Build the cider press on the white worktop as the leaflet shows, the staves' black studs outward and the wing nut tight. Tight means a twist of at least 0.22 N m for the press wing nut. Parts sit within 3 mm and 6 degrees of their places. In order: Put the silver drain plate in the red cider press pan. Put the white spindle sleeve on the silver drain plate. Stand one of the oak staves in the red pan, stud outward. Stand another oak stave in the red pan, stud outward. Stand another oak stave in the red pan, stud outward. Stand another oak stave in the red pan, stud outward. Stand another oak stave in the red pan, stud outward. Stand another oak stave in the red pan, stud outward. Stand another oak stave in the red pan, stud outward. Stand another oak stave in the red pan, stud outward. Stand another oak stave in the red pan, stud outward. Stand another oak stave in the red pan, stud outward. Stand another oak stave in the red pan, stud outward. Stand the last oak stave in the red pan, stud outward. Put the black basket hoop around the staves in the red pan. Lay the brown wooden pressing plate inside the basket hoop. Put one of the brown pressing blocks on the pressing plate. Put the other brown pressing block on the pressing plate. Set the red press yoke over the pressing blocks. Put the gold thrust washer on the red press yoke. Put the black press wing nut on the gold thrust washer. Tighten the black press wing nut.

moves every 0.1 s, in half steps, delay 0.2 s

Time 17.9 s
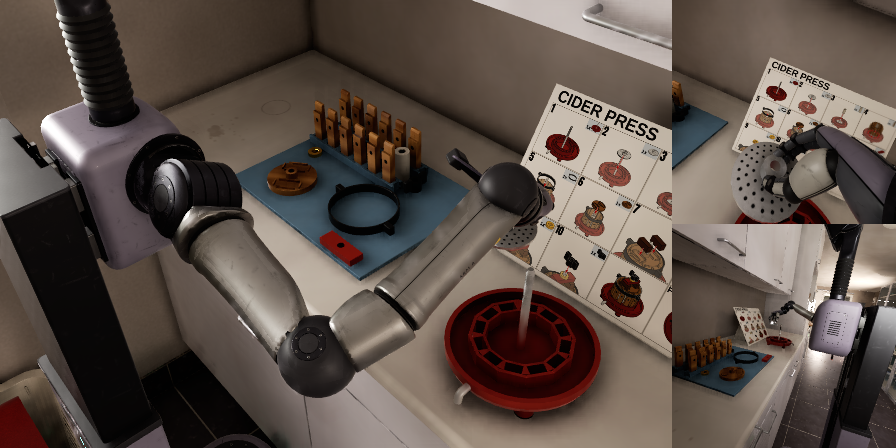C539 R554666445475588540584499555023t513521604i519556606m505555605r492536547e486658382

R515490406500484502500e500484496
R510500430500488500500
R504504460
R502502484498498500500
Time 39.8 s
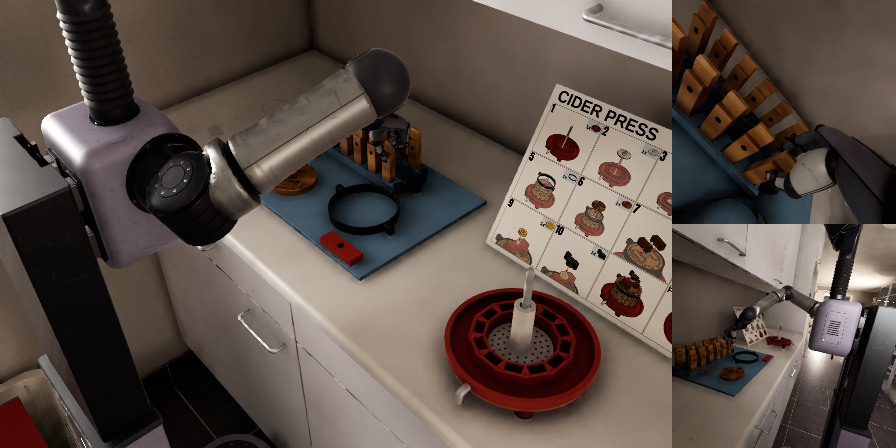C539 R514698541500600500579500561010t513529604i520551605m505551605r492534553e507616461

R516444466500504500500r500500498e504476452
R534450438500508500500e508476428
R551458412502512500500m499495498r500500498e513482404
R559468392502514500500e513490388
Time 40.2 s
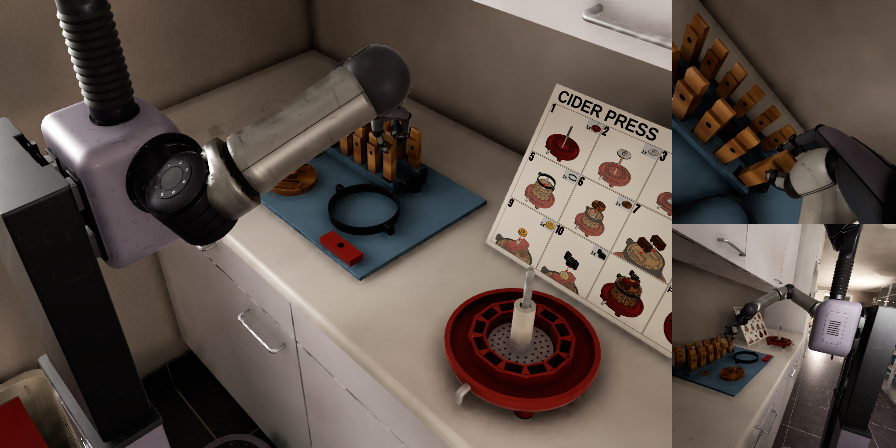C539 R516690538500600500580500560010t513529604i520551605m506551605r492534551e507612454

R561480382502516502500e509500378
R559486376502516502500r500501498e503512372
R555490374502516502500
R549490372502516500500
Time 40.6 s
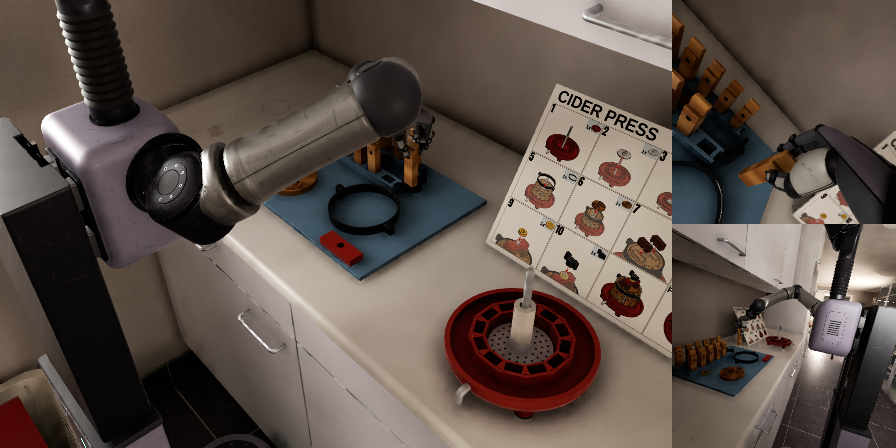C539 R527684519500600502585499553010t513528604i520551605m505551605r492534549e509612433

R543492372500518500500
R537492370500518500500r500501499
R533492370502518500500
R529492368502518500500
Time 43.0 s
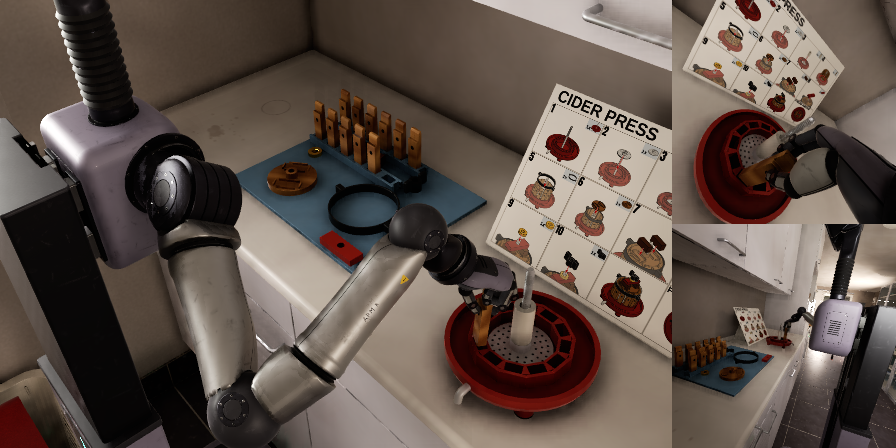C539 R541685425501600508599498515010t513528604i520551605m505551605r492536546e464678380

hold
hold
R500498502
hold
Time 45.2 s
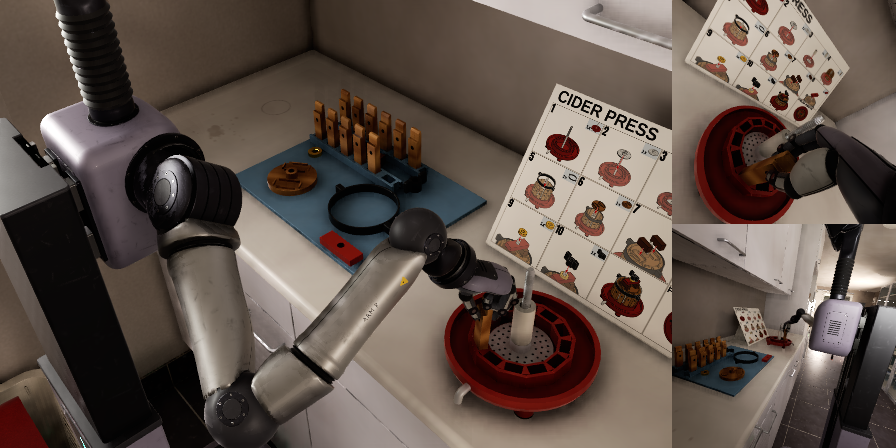C539 R542688425502600504599498516010t512528604i520550605m505551605r492536546e463677379

R498518506494500498500e498506502
R498526506e494508502
R500524506t501507499i499496499m500496499e494508502
R500518504t500502500i500499500m500499500e494504502
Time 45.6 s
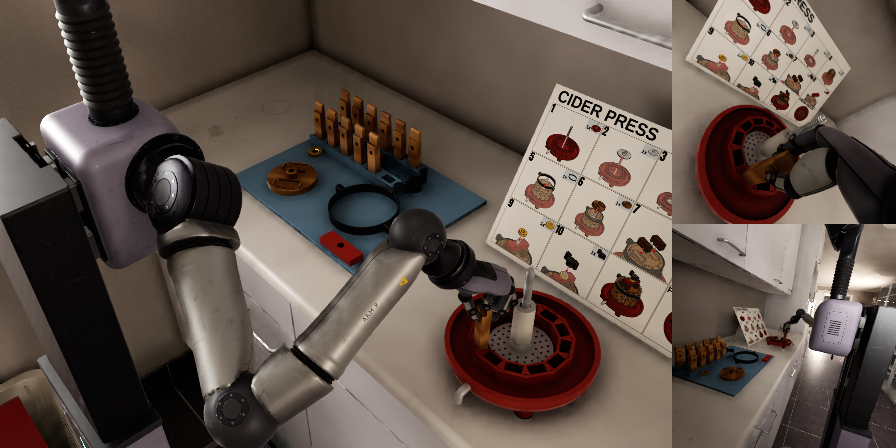C539 R541690425502600502599498516010t513528604i520550605m505551605r492536546e462678379

Rt500499500i500501500m500501500
R498504502t500498500i500502500m500502500
Rt500497500i500504500m500504500
Rt500496500i500505500m500505500
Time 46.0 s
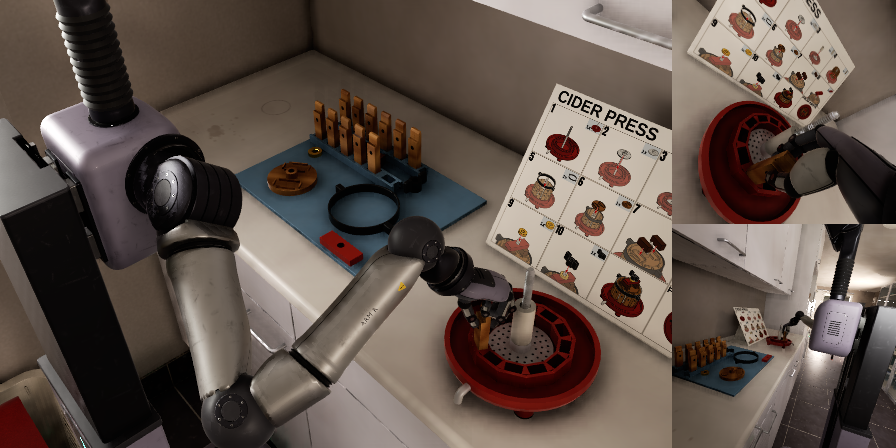C539 R541693426503600502599497516012t512527604i520551605m505551605r492536546e462678380

Rt500495500i500506500m500505500r500499504
R500498502m500504500r500498506
Rt500497500r500498507
R500496502
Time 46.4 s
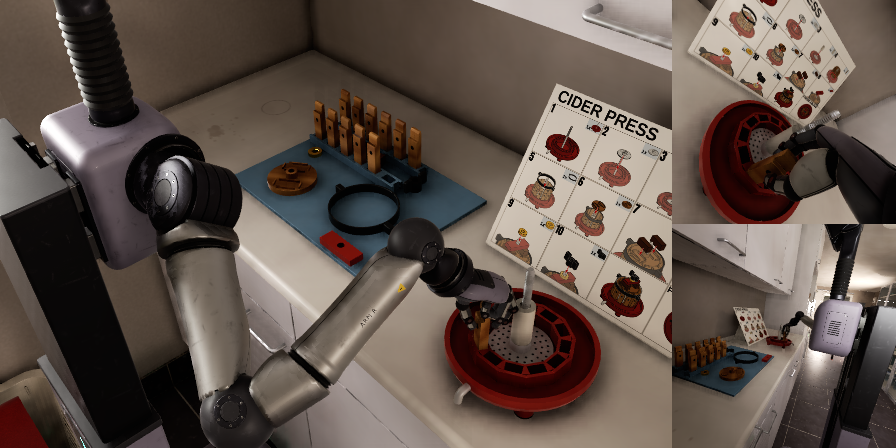C539 R541693426503600502599497517022t512522604i520557605m505557605r492535548e461678380

R500478502r500500503
R498458504r500500502
R496440516500500502500
R490438534498498504500
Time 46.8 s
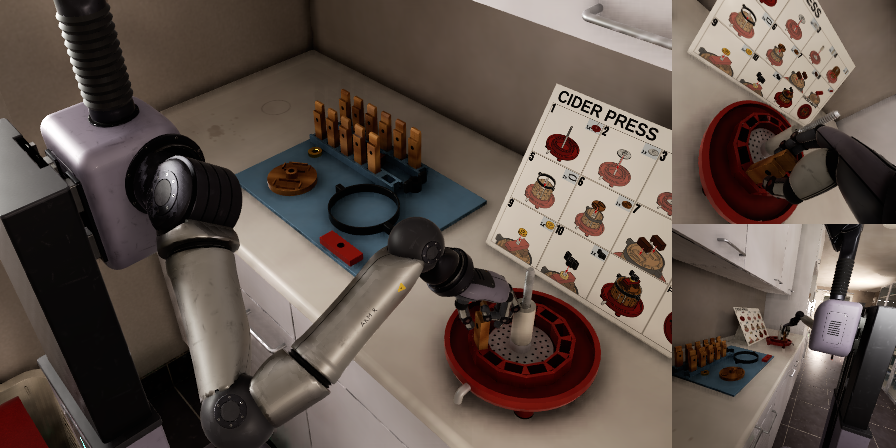C539 R541691426503600502599497516026t512520604i520558605m505558605r492534554e463677379

R484448564498494504500e556468504
R477462592498490506500e566464508
R471478612498486506500e572450510
R467488622498484508500
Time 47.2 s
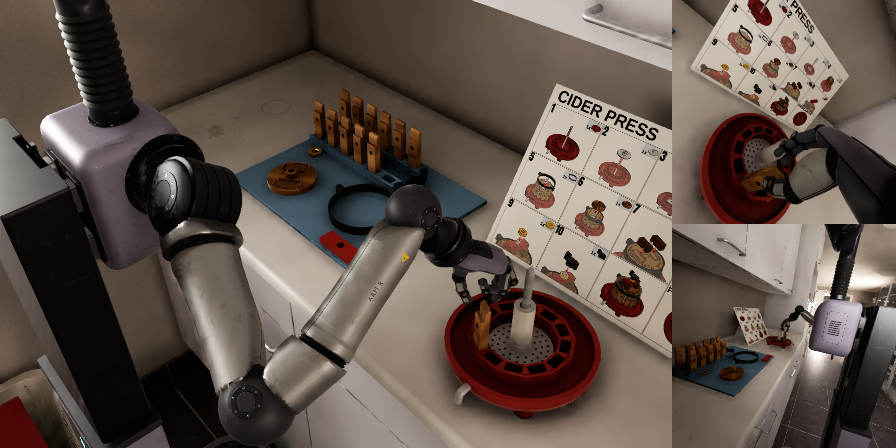C539 R540682433501600501598499518026t512520604i520558605m505558605r492534555e472672380

R465494626498484508500
R465498628498486508500
R467498628500486506500
R467500628500486506500
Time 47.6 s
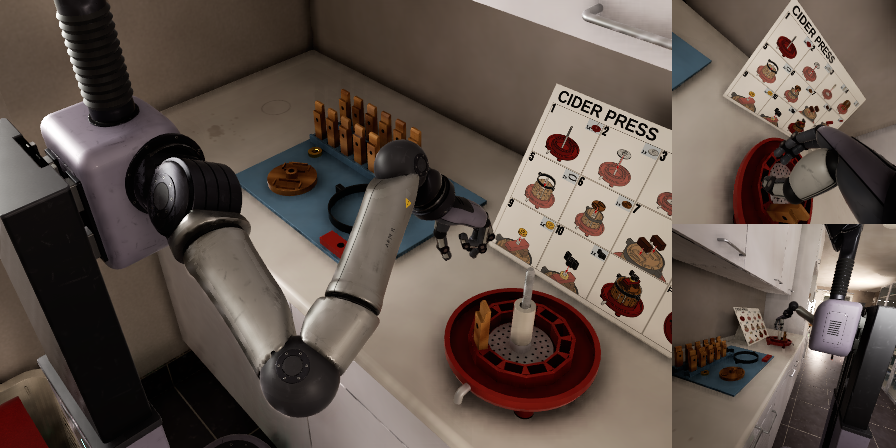C539 R534679454496600499596504527026t512520604i520558605m505558605r492534555e487657383

R465498626498486508500
R465500628498486508500
R465500628498484508500
R465500630500484508500
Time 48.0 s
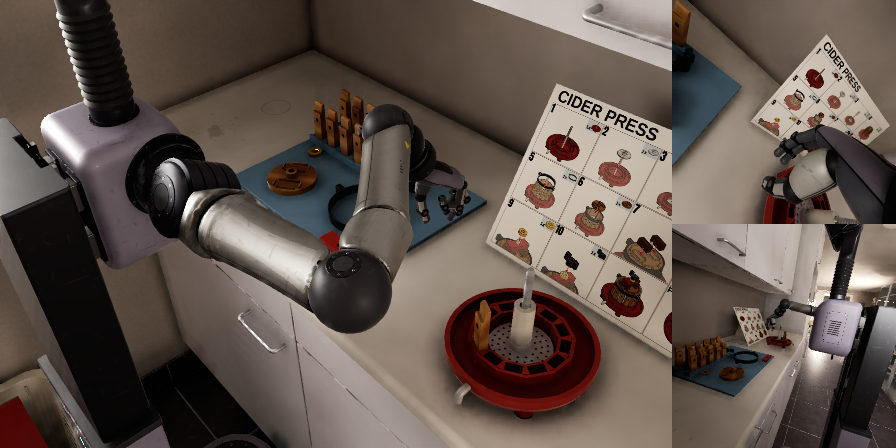C539 R528679476492600497593508535026t512520604i520558605m505558605r492534555e501628396

R465498630500484508500e531428632
R465498630498484508500e523448634
R463498632498484508500e517464632
R463498632498484506500e509476632
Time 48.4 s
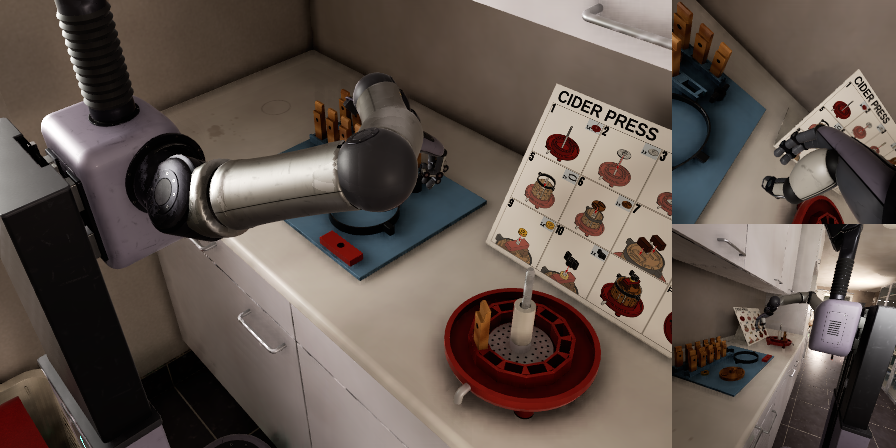C539 R522679498488599494589513543026t512520604i520558605m505558605r492534555e507612420

R463500630498484506500e501488628
R463500630498484506500e495498624
R463502628498486506500e489508622
R463506626498486506500e483518620
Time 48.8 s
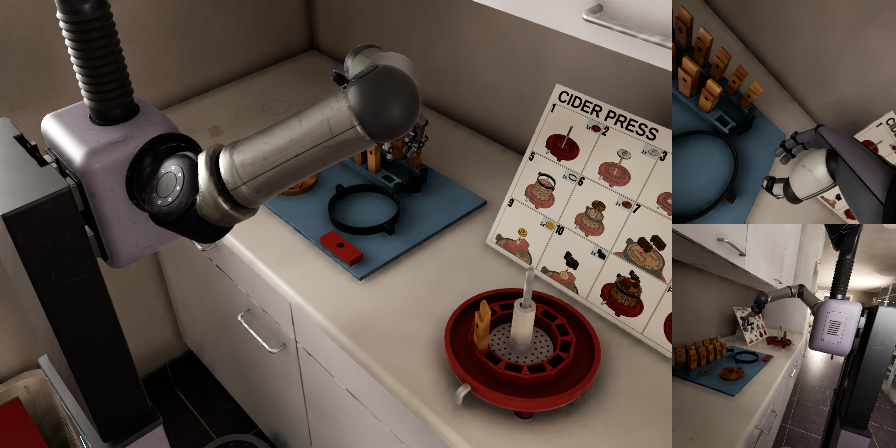C539 R516680520485598490584518551026t512520604i520558605m505558605r492534555e507609443

R465518620498486506500e479528612
R469526608498488506500e477534602
R478534578500490504500e484534576
R484534548500494502500e490530550
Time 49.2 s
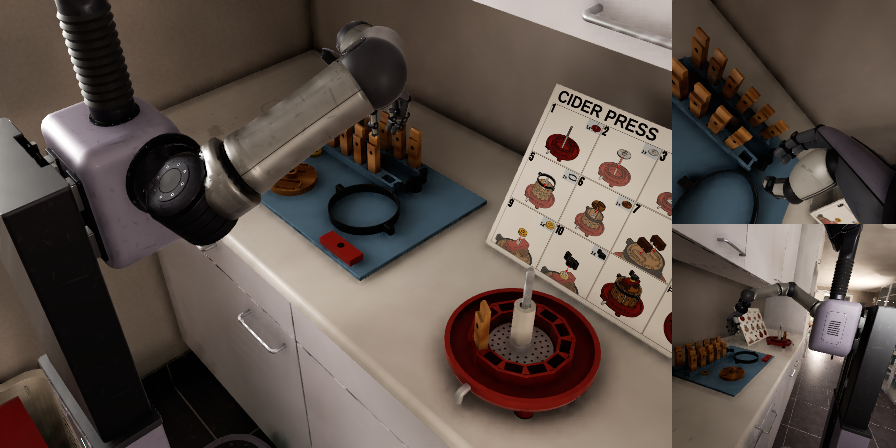C539 R510682542482597486579523557026t512520604i520558605m505558605r492534555e504613464

R492526522
hold
hold
hold
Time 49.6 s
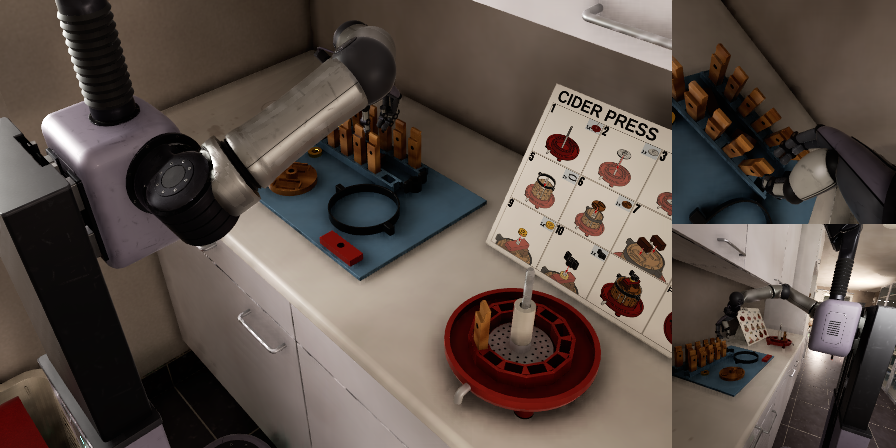C539 R508687551481597485576525560026t512520604i520558605m505558605r492534555e503617470

hold
hold
R498498498
hold
hold
R498498498
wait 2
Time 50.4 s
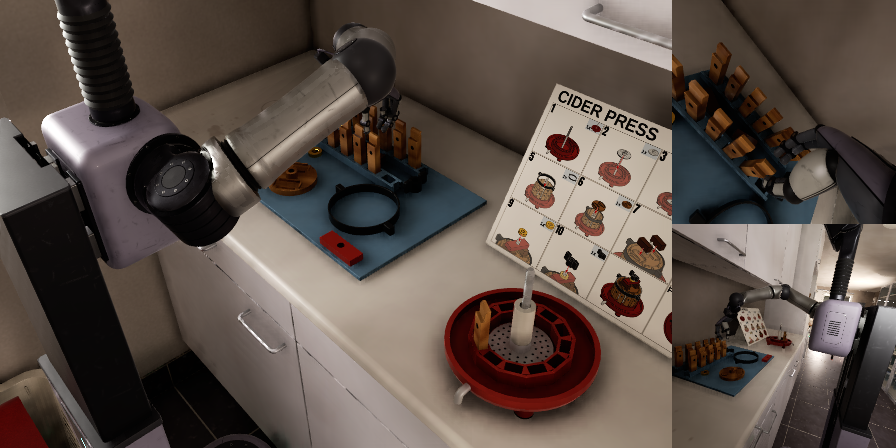C539 R508687550481597485576524560026t512520604i520558605m505558605r492534555e503617470

hold
R496512500
R496524500
R496536500500502498500
R496540500t500504500i500496500m500496500
R496540498t500505500i500495500m500495500
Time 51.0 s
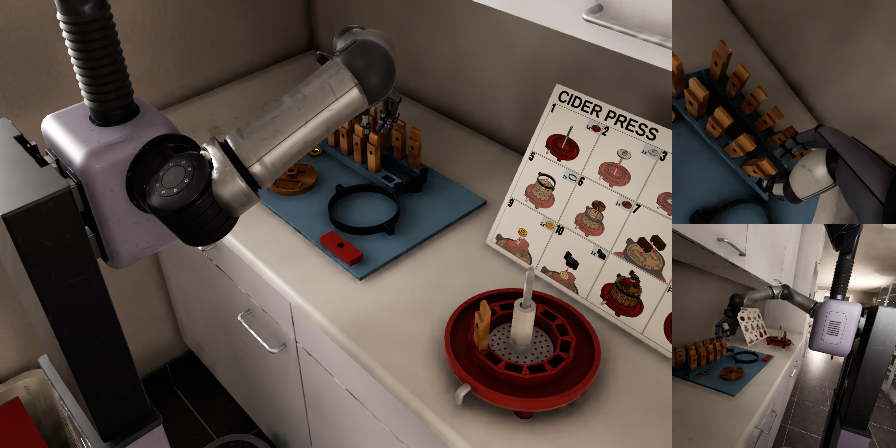C539 R508690550481597485576524560026t512520604i520558605m505558605r492534555e503618471

R496536498
R498522500t500504500i500495500m500495500
R498510500t500504500i500495500m500495500
R498502500t500504500i500495500m500495500
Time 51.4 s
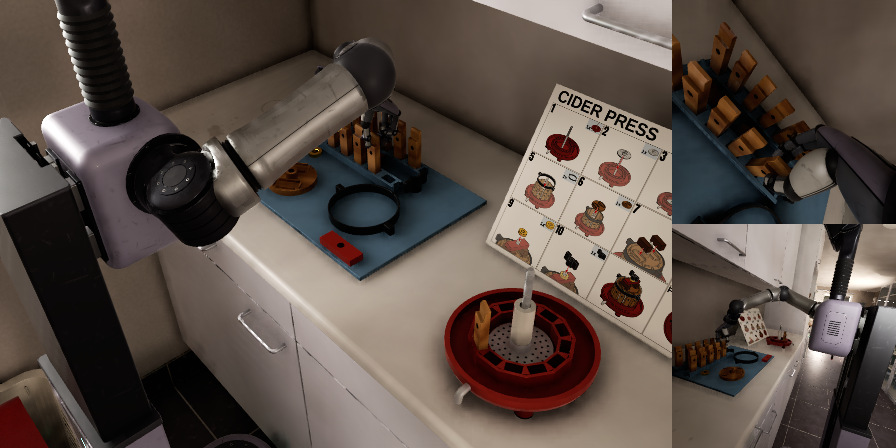C539 R508697550482597485577524559017t512525604i520554605m505554605r492534555e503620472

Rt500499500i500495500m500499500
Rt501504499i500499499m500499499
Rt501509497i499498498m500498498r500500499
Rt502514496i499497498m500496498r500500497
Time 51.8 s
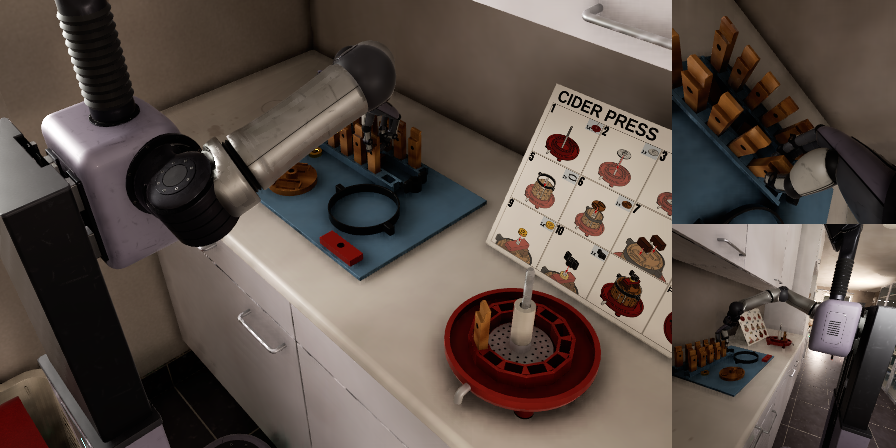C539 R508698550482597485577524559013t512525605i520550606m505550605r492534555e503620472

Rt501512496
Ri499495499m500495498
R498494500t501510497r500500498
R498478500i499494498r500500498
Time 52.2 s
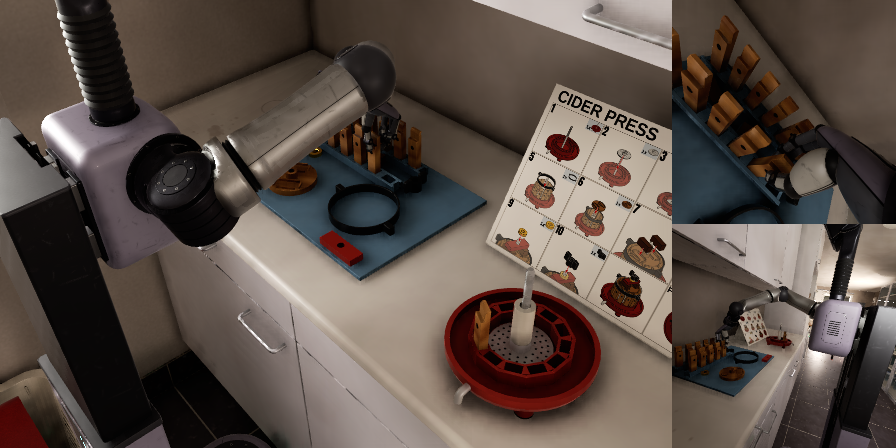C539 R508698550482597485577524559011t513528604i520551605m505551605r492534553e503620472

R498458496r500500498e502484488
R502446478e508474468
R510444454r500500498e514468446
R520450422502500500500e523466418
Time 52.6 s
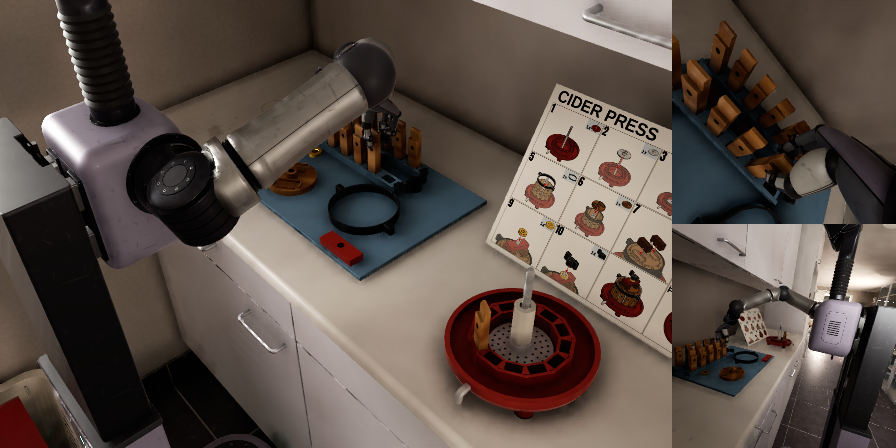C539 R508694550482597485577524559011t513528604i520550605m506551605r492534550e503618470

R527454400e525466396
R531460384502500500500r500501498e525472378
R531462378502500500500e519482370
R531466376502500500500e513494364
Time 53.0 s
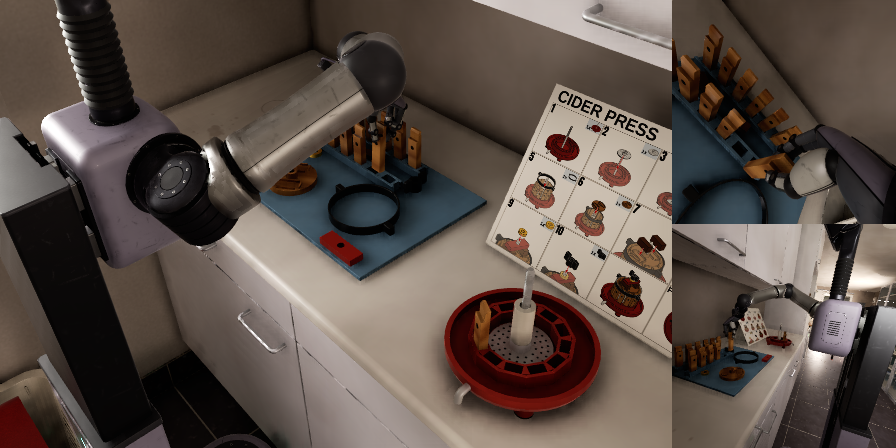C539 R512685536482597486577523560010t513528604i520550605m506551605r492534549e507612453

R531464378502498500500
R533466378502498500500t500510497r500501499
R533464378502498500500
R533466378502500500500
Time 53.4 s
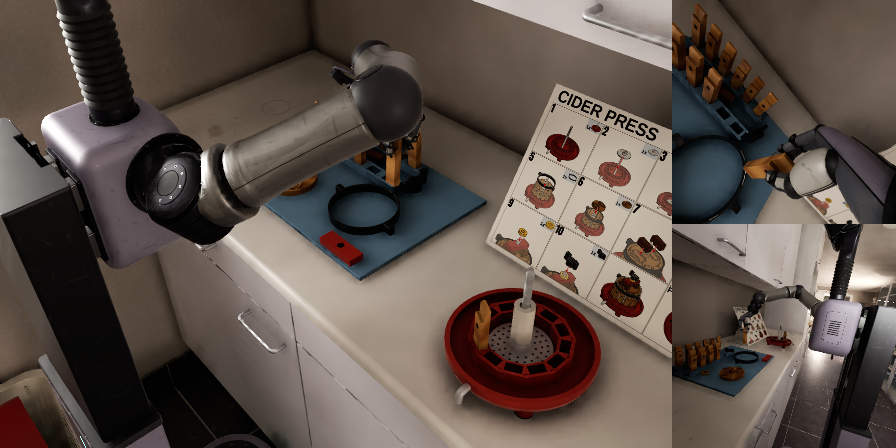C539 R518679515482598488577521561010t513528604i520550605m506551605r492535547e508611429

R533466378502500500500e473558366
R533466378502500500500
R533466378502498500500
R533466378502498500500
